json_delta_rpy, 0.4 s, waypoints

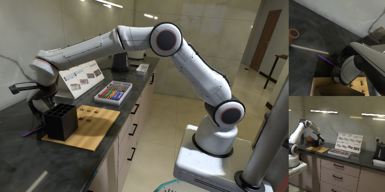R 750 241 861, -21 0 -98, 95 -23 -21, 7, tips 24 46 155, 25 87 157, 9 62 105, -14 57 94, -30 55 85. Base. Camera 162 647 1309, 31 -85 -42, -92 -37 9

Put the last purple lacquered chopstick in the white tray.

{"arm": {"position": {"x": -0.5, "y": 0.6, "z": -9.5}, "rotation": {"roll": 0.0, "pitch": -0.1, "yaw": 0.0}, "thumb": {"thumb_x": 0.0, "thumb_y": 0.1, "thumb_z": -0.1}, "index": {"index_x": -0.1, "index_y": -0.9, "index_z": -0.1}, "middle": {"middle_x": -0.2, "middle_y": 0.3, "middle_z": 0.0}, "ring": {"ring_x": -0.1, "ring_y": 0.3, "ring_z": 0.1}, "little": {"little_x": 0.5, "little_y": 0.0, "little_z": 0.1}}, "base": {"forward": 0.1, "left": 0.0, "turn_left": 0.0}}
